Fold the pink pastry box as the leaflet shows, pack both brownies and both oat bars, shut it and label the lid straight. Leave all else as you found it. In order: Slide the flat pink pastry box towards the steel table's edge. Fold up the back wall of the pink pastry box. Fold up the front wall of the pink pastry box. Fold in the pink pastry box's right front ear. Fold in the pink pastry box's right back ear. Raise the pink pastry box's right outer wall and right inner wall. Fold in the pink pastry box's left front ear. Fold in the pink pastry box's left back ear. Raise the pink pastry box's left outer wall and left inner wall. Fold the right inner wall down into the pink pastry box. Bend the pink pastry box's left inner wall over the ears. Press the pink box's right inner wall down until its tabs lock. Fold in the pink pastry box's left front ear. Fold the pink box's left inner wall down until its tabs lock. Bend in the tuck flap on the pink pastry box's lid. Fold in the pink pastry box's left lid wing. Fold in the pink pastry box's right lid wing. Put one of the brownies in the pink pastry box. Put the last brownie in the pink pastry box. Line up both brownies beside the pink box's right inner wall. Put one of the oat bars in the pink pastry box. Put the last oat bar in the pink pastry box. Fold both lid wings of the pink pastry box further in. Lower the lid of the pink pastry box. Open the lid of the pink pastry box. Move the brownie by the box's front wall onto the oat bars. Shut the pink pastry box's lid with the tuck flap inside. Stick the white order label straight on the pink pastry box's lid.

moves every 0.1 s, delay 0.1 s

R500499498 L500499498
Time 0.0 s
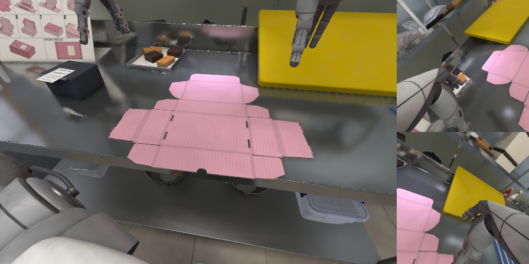C544 R554533345500600500551500586104t509490633i525612635m507613635r489613631e609499270 L442534377500600500449500414104t509510633i525388635m507387635r489387631e375542318 E530543

R500498498 L500498498
R500495499e499497501 L500495499e500495500
R501491499e499493501 L501491499e500491500
R501487498e500489502 L501487498e500487500
R501484498e500485502 L500483498e500484500
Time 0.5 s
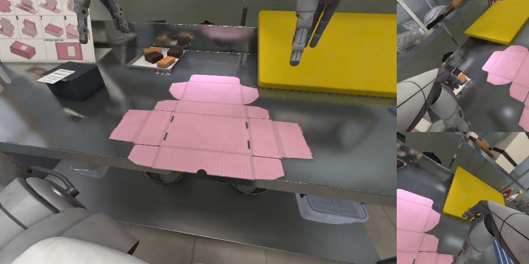C544 R554533345500600500551500586104t509490633i525612635m507613635r489613631e609499270 L442533377500600500449500414104t509510633i525388635m507387635r489387631e376541318 E530543

R500480498e499481502 L500479498e500480500
R500477499e499479501 L500476499e500477500
R500473499e498477501 L501472498e501473500
R500471498e498476501 L501471498e501472500
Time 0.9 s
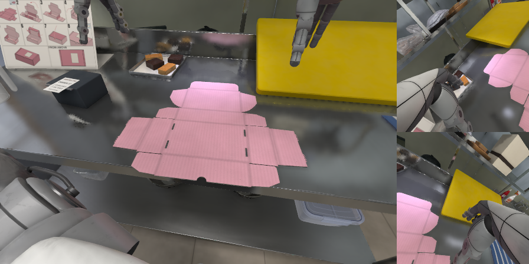C544 R554533345500600500551500586104t509490633i525612635m507613635r489613631e609499270 L442533377500600500449500414104t509510633i525388635m507387635r489387631e376541318 E530543

R500473498e498477501 L500473498e500474500
R500476498e499478501 L500476499e500477500
R500478499e499479501 L500478499e500478500
R501479499e500480501 L500479499e500479500
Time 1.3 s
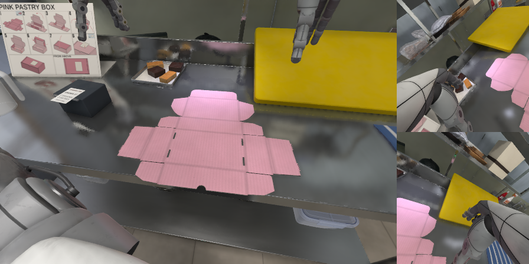C544 R554532345500600500551500586104t509490633i525612635m507613635r489613631e608497270 L442532377500600500449500414104t509510633i525388635m507387635r489387631e376539318 E530543

R501478498e500480501 L500478498e500479500
R501477498e499479501 L501477498e500477500
R500477498e499479502 L501477498e500477500
R500477498e499479502 L500476498e500477500
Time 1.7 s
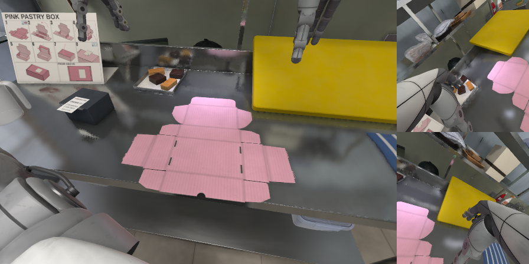C544 R554531345500600500551500586104t509490633i525612635m507613635r489613631e608498270 L442532377500600500449500414104t509510633i525388635m507387635r489387631e376540318 E530543

R500478499e499479502 L500477498e500478500
R500477499e499479501 L500476498e500477500
R501477498e499479501 L501477498e500478500
R501478498e499480501 L501478498e500478500
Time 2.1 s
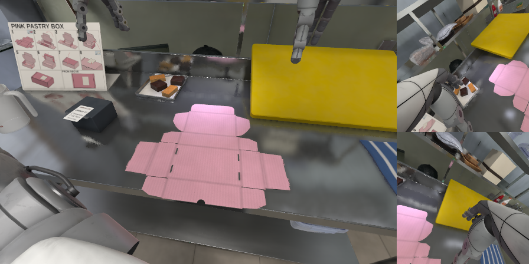C544 R554532345500600500551500586104t509490633i525612635m507613635r489613631e608498270 L442532377500600500449500414104t509510633i525388635m507387635r489387631e376540318 E530543

R501479498e499481502 L501479498e500479500
R500479498e499481502 L500478499e500479500
R500479498e499480502 L500478499e500479500
R500479498e499480502 L500479498e500479500
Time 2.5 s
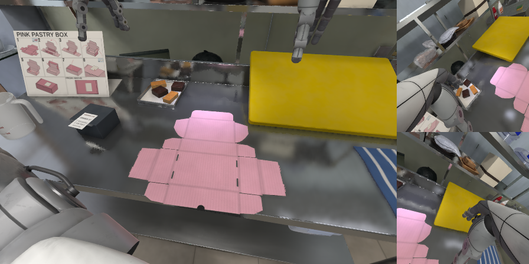C544 R554531345500600500551500586104t509490633i525612635m507613635r489613631e608497270 L442531377500600500449500414104t509510633i525388635m507387635r489387631e376539318 E530543

R500478498e499479502 L500478498e500478500
R500477498e499478502 L500477498e500477500
R501476499e499478502 L501476498e500476500
R501475499e499478501 L501475498e500476500
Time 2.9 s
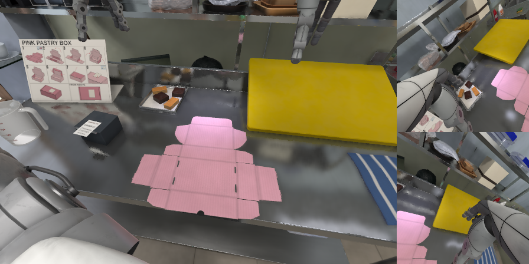C544 R554532345500600500551500586104t509490633i525612635m507613635r489613631e608497270 L442532377500600500449500414104t509510633i525388635m507387635r489387631e376539318 E530543

R501476498e499479501 L500476498e500476500
R500478498e499479501 L500477498e500478500
R500478498e499480502 L500478498e500478500
R500478498e499480502 L501478498e500478500
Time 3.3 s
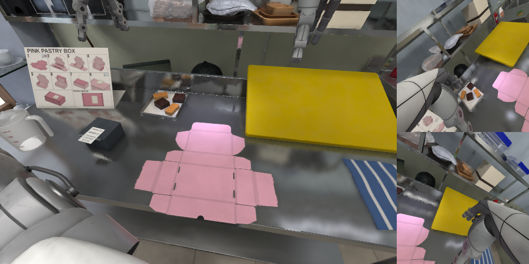C544 R554532345500600500551500586104t509490633i525612635m507613635r489613631e608498270 L442532377500600500449500414104t509510633i525388635m507387635r489387631e376540318 E530543

R501478498e499479502 L501477498e500478500
R501478498e499479501 L501477498e500477500
R501478498e499480502 L500478498e500478500
R500479498e499481502 L500480498e500480500
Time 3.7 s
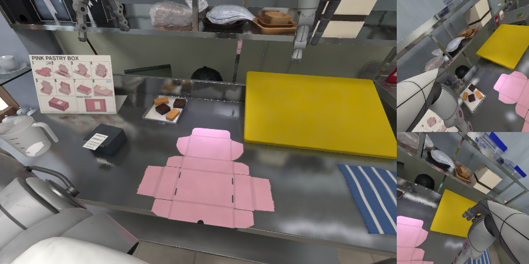C544 R554532345500600500551500586104t509490633i525612635m507613635r489613631e608497270 L442532377500600500449500414104t509510633i525388635m507387635r489387631e376539318 E530543

R500482498e500482502 L500482498e500482500
R500487498e500485502 L500486498e499486500
R501491498e500490502 L500490498e500490500
R501495498 L501494498
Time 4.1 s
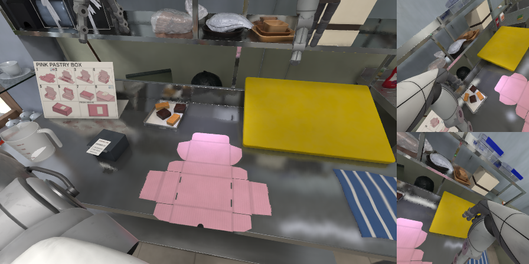C544 R554533345500600500551500586104t509490633i525612635m507613635r489613631e609499270 L442533377500600500449500414104t509510633i525388635m507387635r489387631e375542318 E530543

hold
hold
hold
R500498498
B496499505
